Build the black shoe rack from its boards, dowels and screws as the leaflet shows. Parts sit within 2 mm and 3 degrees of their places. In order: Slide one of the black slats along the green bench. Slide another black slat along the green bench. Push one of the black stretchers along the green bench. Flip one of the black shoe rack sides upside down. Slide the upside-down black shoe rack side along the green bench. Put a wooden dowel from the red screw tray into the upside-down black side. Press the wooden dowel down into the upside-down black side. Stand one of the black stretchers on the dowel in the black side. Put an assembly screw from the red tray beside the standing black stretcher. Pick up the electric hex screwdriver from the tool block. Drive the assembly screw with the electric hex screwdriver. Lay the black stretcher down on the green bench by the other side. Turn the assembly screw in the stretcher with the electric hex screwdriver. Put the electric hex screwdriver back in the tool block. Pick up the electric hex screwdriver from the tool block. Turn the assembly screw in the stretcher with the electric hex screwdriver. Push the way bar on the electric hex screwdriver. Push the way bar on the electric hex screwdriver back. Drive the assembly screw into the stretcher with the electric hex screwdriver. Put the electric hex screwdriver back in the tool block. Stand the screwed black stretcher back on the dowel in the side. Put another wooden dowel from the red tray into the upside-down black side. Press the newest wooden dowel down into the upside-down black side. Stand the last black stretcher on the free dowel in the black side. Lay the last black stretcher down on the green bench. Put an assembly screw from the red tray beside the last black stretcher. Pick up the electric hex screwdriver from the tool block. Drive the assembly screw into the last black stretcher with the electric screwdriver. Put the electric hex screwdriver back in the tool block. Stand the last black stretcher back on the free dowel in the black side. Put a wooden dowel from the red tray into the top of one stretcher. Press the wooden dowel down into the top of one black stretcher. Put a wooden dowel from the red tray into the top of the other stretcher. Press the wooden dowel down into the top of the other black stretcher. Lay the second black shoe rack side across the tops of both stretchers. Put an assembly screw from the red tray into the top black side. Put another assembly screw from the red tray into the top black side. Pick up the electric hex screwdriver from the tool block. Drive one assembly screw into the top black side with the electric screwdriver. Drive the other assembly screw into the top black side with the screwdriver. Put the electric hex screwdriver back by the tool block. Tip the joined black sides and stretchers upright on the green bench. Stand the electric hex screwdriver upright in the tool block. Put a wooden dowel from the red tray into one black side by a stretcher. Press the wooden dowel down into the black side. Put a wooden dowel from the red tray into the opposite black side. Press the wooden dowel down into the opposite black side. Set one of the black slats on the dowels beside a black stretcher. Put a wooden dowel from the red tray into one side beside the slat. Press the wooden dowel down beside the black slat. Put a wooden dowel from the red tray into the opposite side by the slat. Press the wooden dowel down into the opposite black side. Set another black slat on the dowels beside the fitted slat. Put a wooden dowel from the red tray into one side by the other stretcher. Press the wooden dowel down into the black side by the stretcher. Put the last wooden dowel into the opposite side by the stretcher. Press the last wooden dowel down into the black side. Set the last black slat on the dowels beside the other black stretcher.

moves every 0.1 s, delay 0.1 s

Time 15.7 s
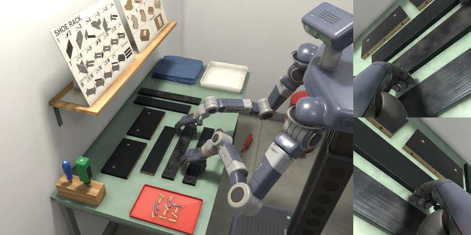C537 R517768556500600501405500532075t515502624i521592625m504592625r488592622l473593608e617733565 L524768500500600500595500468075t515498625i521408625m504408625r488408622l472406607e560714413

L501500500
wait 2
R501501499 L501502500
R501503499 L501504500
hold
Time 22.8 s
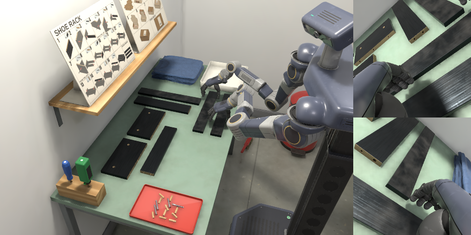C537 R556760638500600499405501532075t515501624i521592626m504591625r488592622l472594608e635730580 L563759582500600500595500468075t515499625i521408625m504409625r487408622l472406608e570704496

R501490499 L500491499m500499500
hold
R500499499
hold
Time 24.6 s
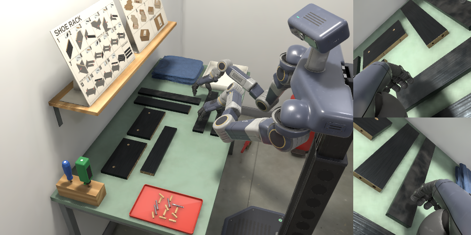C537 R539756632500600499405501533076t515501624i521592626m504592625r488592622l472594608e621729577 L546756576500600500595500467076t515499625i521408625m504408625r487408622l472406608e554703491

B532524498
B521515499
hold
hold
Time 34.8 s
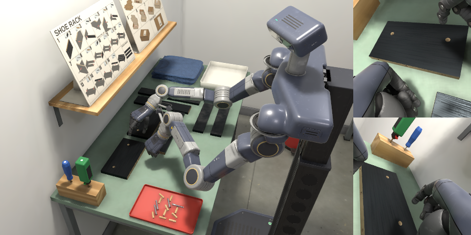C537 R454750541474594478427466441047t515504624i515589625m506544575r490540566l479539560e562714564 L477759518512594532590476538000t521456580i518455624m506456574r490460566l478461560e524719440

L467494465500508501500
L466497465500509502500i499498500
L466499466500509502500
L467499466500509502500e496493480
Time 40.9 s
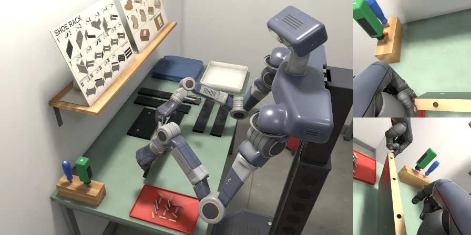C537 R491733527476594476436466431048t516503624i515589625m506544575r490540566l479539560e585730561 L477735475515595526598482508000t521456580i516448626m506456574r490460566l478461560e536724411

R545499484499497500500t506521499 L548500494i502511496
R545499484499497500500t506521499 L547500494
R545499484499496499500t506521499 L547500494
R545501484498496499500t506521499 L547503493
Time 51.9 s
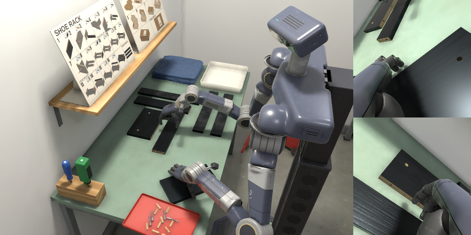C537 R493757565500600500405500531047t515504625i515589625m506544575r490540566l479539560e591735552 L513771475500600500541500409096t515536607i521370607m504370608r488369604l470377586e563720385

Lt500488509i500512510m500512510r500512510l502511511
Lt500488509i500512510m500512510r500511509l502511510
Lt501499501m500506504l501501501
Lt501498500i500501499m500499497r500501500
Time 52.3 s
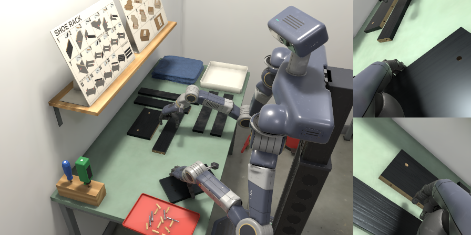C537 R494757565499600500405500531047t515504625i515589625m506544575r490540566l479539560e591735552 L513771475500600500541500409096t514531612i521379615m504380618r488380613l472389598e563720385

Li500500498m500498496r500501500
Lt500491505i500504501m500501500l500502502
Lm500503503r500499500
Lt499493505r500501500
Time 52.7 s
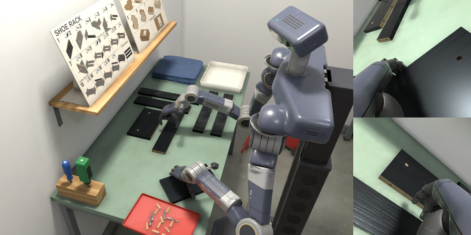C537 R493757565500600500405500531047t515504625i515589625m506544575r490540566l479539560e591735552 L513771475500600500541500409096t515530613i521380614m504380616r488380613l472387596e563720385

Lr500502501
Lt498497502i500505503
Lt498496502i500506504m500504501
Li500507504r500503502
hold
Lt498495502i500509504r500505502
L499501501
L497501502499502500500t498494503m500505502r501506502
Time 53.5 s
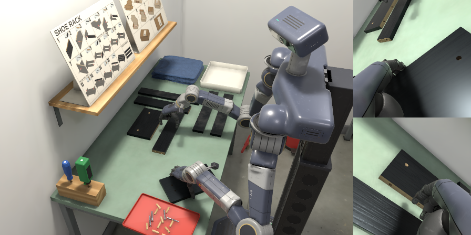C537 R494757565500600500405500531047t515504625i515589625m506544575r490540566l479539560e591735552 L513771475500600500541500409096t515527615i521379615m504380617r487380613l472388597e563720385

L493501505499505500500t497493503i500510504r501505502
L487501507500508500500
L483501509500511500500t496491504i500511505m500506502
L479501511500513501500
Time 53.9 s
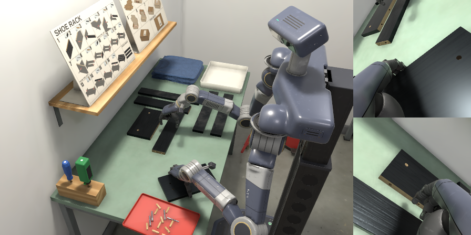C537 R494757565499600500405500531047t515504625i515589625m506544575r490540566l479539560e591735552 L510771477500600500535500406096t517527615i521380615m504380617r488380613l472389597e558720387

L478501513500514500500t494490504i500512505r500505503
L477501513499514500500
L477501513500514500500t494488505i500513506m501507502r500506503
L477501513500514501500t495488505i500514506r501508503
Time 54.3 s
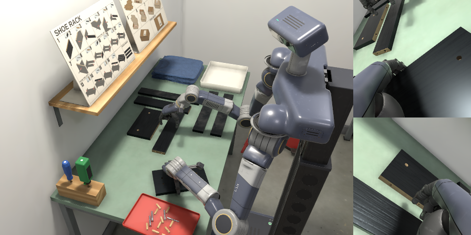C537 R494757565499600500405500531047t515504625i515589625m506544575r490540566l479539560e591735552 L500771482500600500515500401096t516527615i521380615m504380617r488380614l472389597e543717391

L476501513500514501500
L477501513500514500500t495486506i500515506m500508502r500509504
L477501513500514500500
L477501513500514501500t494484506i500516506m500508502
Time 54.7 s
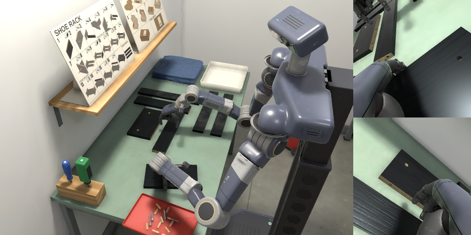C537 R494757565499600500405500531047t515504625i515589625m506544575r490540566l479539560e591735552 L490771488500600500494500400096t516527615i521380615m505381617r488381614l472389597e529713400

L478501513500514501500
L480501511500512500500
L484501509500510500500
L489501506500507501500r501510504
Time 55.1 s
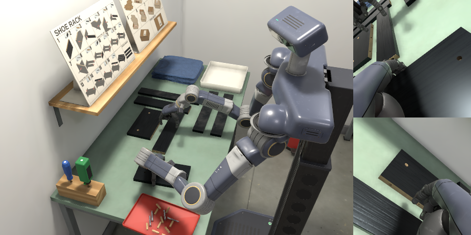C537 R493757565500600500405500531047t515504625i515589625m506544575r490540566l479539560e591735552 L480771493500600500475500403096t516527615i521381615m504381617r488381614l472389597e519709411

L495501504500505501500
L499501501
L500501500
hold
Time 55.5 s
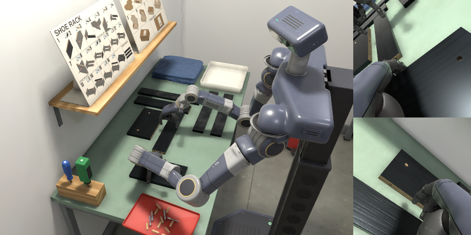C537 R494757565500600500405500531047t515504625i515589625m506544575r490540566l479539560e591735552 L477771495500600500468500405096t515527615i521381615m504381617r488381615l472389597e516707416

Lt494485505
L501500500
hold
Lt495487505i499517506m500508502r501511504
hold
L501499500
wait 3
Lt497491504i500512505m501506502r500509504
Lt499497502i500504502m500502501r500503501
Lt500501499i500499499m500499499r500499499l500499499
Lt498502498i500498498m500498498r500498498l500498498
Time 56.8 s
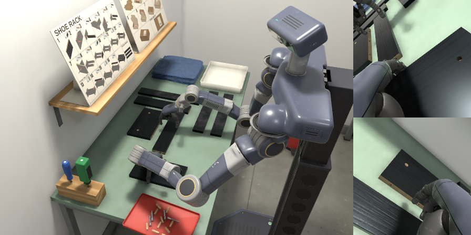C537 R493757565500600500405500531047t515504625i515589625m506544575r490540566l479539560e591735552 L477771495500600500467500405096t515526615i521380615m505380617r488380614l472389597e516707416

Lt498504497i500498498m500497497r500497498l500496497
Lt499505497i500497497m500496497r500496497l500495496
Lt500509491i500493494m500492493r500491492l497489488
Lt501506493
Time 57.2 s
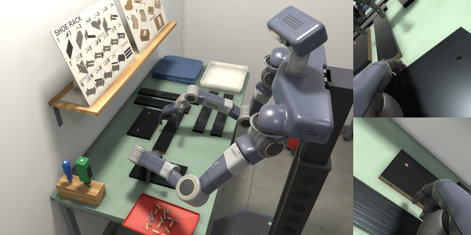C537 R493757565500600500405500531047t515504625i515589625m506544575r490540566l479539560e591735552 L477771496500600500467500405096t514531612i521377612m504377614r488377612l472385594e516707416

Lt501503496
hold
Ll499497496
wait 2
L501495499
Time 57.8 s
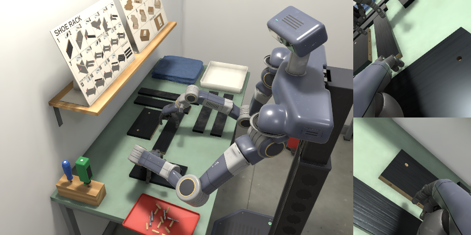C537 R493757565500600500405500531047t515504625i515589625m506544575r490540566l479539560e591735552 L477771496500600500467500405096t515536606i521371607m504370608r488369604l470377586e516707416

L501488499
L500477498500499500500
L501470495500498500500
L501474484500492500500
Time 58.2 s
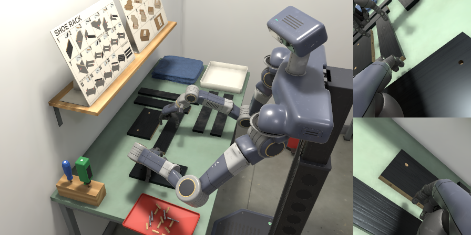C537 R493757565500600500405500531047t515504625i515589625m506544575r490540566l479539560e591735552 L477765495500600500468500405096t515536606i521371607m504370608r488369604l470377586e516706414

L501483471500486500500e512498469
L501492463500483499500
L501498462500482499500
L501501463500482500500
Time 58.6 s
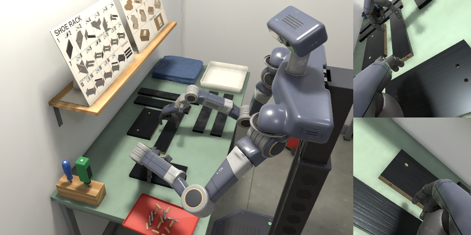C537 R493757565500600500405500531047t515504625i515589625m506544575r490540566l479539560e591735552 L477757484500600500486500401096t515536606i521371607m504370608r488369604l470377586e521705402

L500500463500483500500e527505473
L501500463499483500500
L500500463499482500500
L501500463500482500500
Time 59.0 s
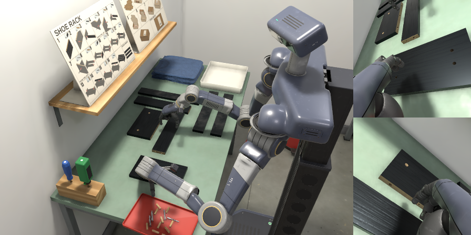C537 R493757565500600500405500531047t515504625i515589625m506544575r490540566l479539560e591735552 L477758468500600500513500401096t515536606i521371607m504370608r488369604l470377586e534708389

L501500463500482500500
L501500463500483500500e527502485
L501500463500483500500
L500500463499482500500
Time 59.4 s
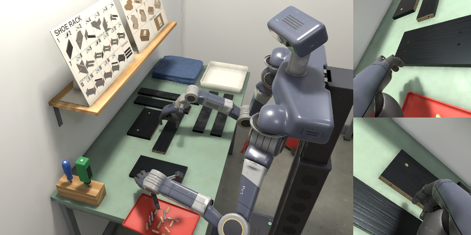C537 R493757565500600500405500531047t515504625i515589625m506544575r490540566l479539560e591735552 L477758451500600500539500408096t515536606i521371607m504370608r488369604l470377586e548711382

L500501463499482500500
L501500463500483500500
L501500463500483500500e523501495
L501500463500482500500e521500496
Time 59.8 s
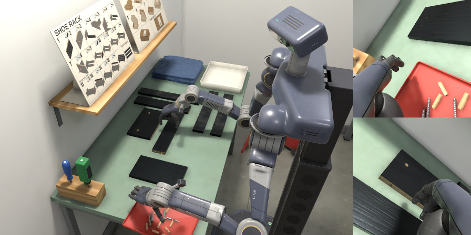C537 R493757565500600500405500531047t515504625i515589625m506544575r490540566l479539560e591735552 L476758434500600500563500422096t515536606i521371607m504370608r488369604l470377586e560713379

L500500463499482500500e520501497
L501500463499482500500e518502499
L501501463500483500500e517502500
L501505464500483500500
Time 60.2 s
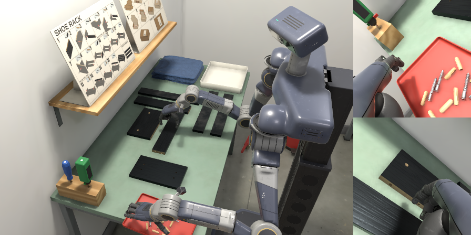C537 R493757565500600500405500531047t515504625i515589625m506544575r490540566l479539560e591735552 L476759418500600500582500442096t515536606i521371607m504370608r488369604l470377586e570713377

L501512468500484500500
L501522481500490500500
L501530494499496500500
L501525500
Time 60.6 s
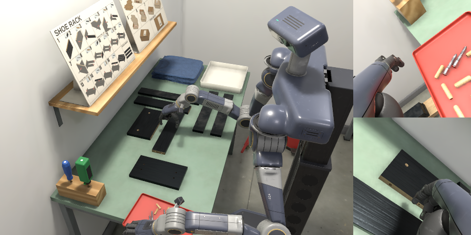C537 R494757565500600500405500531047t515504625i515589625m506544575r490540566l479539560e591735552 L476765405500600501592500461096t515536606i521371607m504370608r488369604l470377586e576716380

L501515500
L502507500
hold
hold
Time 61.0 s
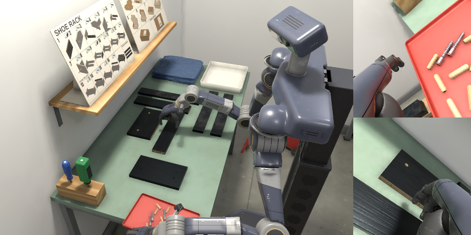C537 R493757565500600500405500531047t515504625i515589625m506544575r490540566l479539560e591735552 L476773404500600500593500462096t515536606i521371607m504370608r488369604l470377586e576719382

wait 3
L501499501
L501498501
hold
hold
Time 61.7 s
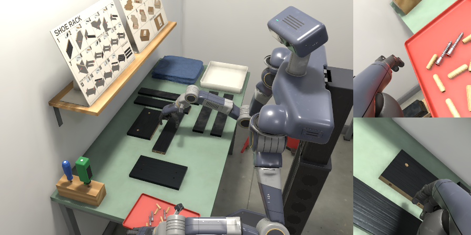C537 R493757565500600500405500531047t515504625i515589625m506544575r490540566l479539560e591735552 L476773405500600500593500462096t515536606i521371607m504370608r488369604l470377586e576719382

hold
L502499504
L504499507
L506500510e503501501
L506499512e504499500
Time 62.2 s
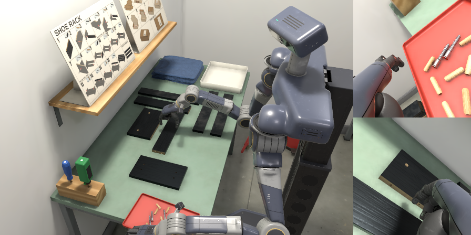C537 R493757565500600500405500531047t515504625i515589625m506544575r490540566l479539560e591735552 L477773406500600500593500462096t515536606i521371607m504370608r488369604l470377586e577719383

L507499514500498500500e502490491
L508499515501497500500e501484484
L509499515501497500500e500485485
L509499515500497500500e499489490
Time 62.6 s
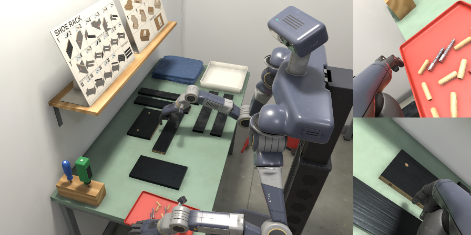C537 R493757565500600500405500531047t515504625i515589625m506544575r490540566l479539560e591735552 L480773413500600500594500465096t515536606i521371607m504370608r488369604l470377586e578716380

R501499501 L508499515500498500500e499493493
L507499514500498501500e499495496
L507499513500498500500e499497498
L506499510500498500500e499498499
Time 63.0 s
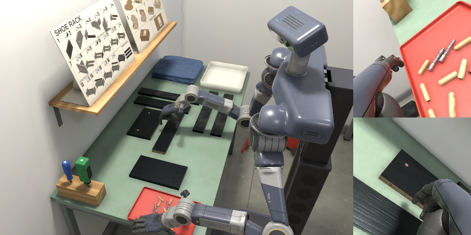C537 R493757565499600500405500531047t515504625i515589625m506544575r490540566l479539560e591735552 L483773419500600500595500469096t515536606i521371607m504370608r488369604l470377586e578712376

L505500508e498499499
L503499505500499500500e498499499
L501495501e496495496
L500490497e494488490
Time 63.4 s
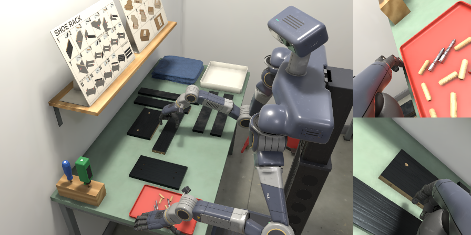C537 R493757565500600500405500531047t515504625i515589625m506544575r490540566l479539560e591735552 L485772422500600500596500471096t515536606i521371607m504370608r488369604l470377586e578711376

L500481496e490477483
L500473497e487467479
L501469500e485461479
L502469501e488466484
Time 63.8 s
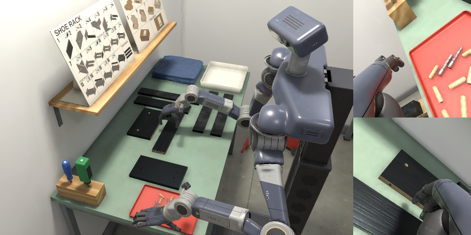C537 R493757565499600500405500531047t515504625i515589625m506544575r490540566l479539560e591735552 L484763420500600500596500470096t515536606i521371607m504370608r488369604l470377586e574702369

L502475502
L501483502
L501492501
L501497500
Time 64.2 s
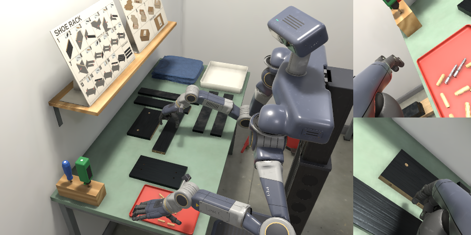C537 R493757565500600500405500531047t515504625i515589625m506544575r490540566l479539560e591735552 L484754421500600500596500471096t515536606i521371607m504370608r488369604l470377586e571692365

L501499500
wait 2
Rt500498500i500503500m500500504r500500501
Rt500493500i502508500m499501520r500498511l501499504
Rt500488499i504510500m498528543r498512541l501501526
Rt500486498i505510499m498554544r496539553l497524546
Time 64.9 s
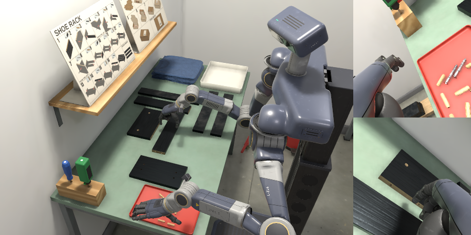C537 R493757565500600500405500531051t515502625i516593626m506543581r490539569l479539560e591735552 L484754421500600500596500470096t515536606i521371607m504370608r488369604l470377586e571692364

Ri504507499m499553528r497565541l491557540
Ri502506499m500536508r500549517l491559518
Rm500517500r501526501l497537499
Rr501512497l501513495
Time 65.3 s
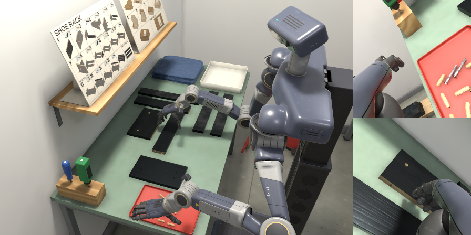C537 R493757565500600500405500531096t515489623i521604625m504598626r487595624l472587609e591735552 L484754421500600500596500470096t515536606i521371607m504370608r488369604l470377586e571692365

Rl501508496
hold
Rr500502500 Lt500499501i499501502m500503501
Lt500494507i497507508m499520506r499511506l500501501
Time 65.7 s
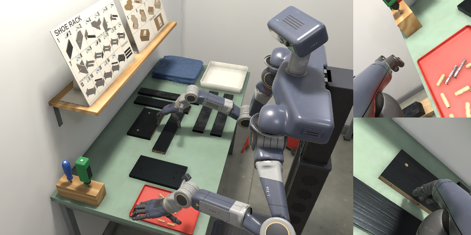C537 R493757565500600500405500531096t515488623i521606624m504606625r488606621l472602604e591735552 L484754421500600500596500470096t515536606i521371607m504370608r488369604l470377586e571692365

Lt501486512i496516513m500562499r499552509l502527518
Lt500480514i495521514m501576477r501584482l506566512
Lt502482510i497518509m502560462r503573457l509579480
Lr503537458l507554458
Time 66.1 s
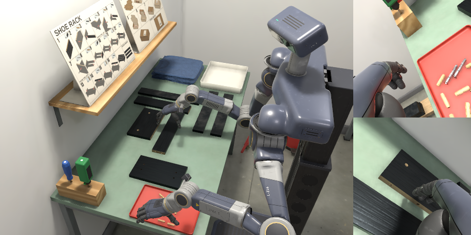C537 R493757565500600500405500531096t515488623i521606624m504606625r488607622l472604603e591735552 L484754421500600500596500470096t515524618i517384619m504429608r487422612l472407605e571692365

Lt500495502m501507486l503519465
Lm501502494r500501495l500502484
Lr500500498l500500495
Lr500500498l500499497
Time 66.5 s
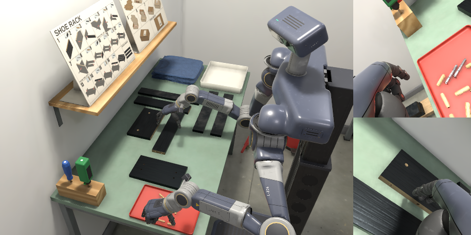C537 R493757565500600500405500531096t515488623i521606624m504606625r488607622l472604603e591735552 L484754421500600500596500470073t516513623i515395623m506456577r490459570l479462563e571692365

Lr500500498l501500498
Lr500500498l500500498
Lr500500498l500500499
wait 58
R501500501t500505502i500497501m500496500r500496500l500497502
R502501502500501500500i500495501m500495500r500495500
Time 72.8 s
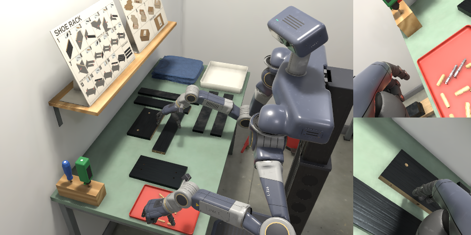C537 R493757565500600500405500531096t515488623i521606624m504606625r488607622l472604603e591735552 L484754421500600500596500470072t515513623i515395623m506456574r490459567l478461559e571692365

Rm500495500r500495500
Rt500507501m500500501
R501499500t500514502i500495501m500498500
Rt500499500i500499500m500499500
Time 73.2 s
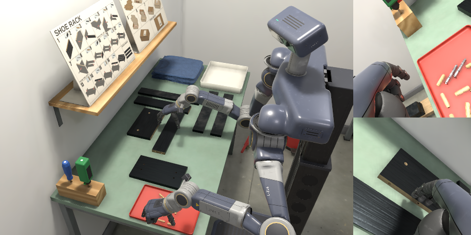C537 R494758565500600500405500532090t515496625i521601625m504602626r488601622l472601604e591735552 L484754421500600500596500470072t515513623i515395623m506456574r490459567l478461559e571692365

Rt500495499
hold
Ri500501500
Ri500501500 L501500501500501500500t500495501i500512502
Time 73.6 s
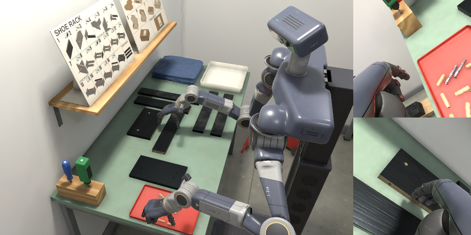C537 R494757565500600500405500532091t515494625i521600625m504600625r488601622l472601604e591735552 L484754421500600500596500470072t515513623i515395623m506456574r490459567l478461559e571692365

L500501503500505500500
L499503505500509500500t500495501i500510501
L499504507500513500500t500493501i500507499
L498505508500517500500t500493500i500506496
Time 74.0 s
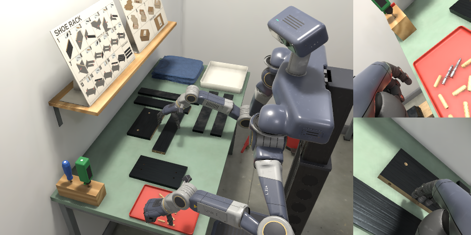C537 R494757565500600500405500532092t515493624i521600625m504600625r488601622l472601604e591735552 L484755422500600500592500461060t515507624i516407625m506456574r490459567l478461559e569690364

L497505509500518501500i500507493
L498506510500518501500t500496500i500505492
L499506510500518500500t500495499i500504492
L498506510500519500500t500494497i500504493
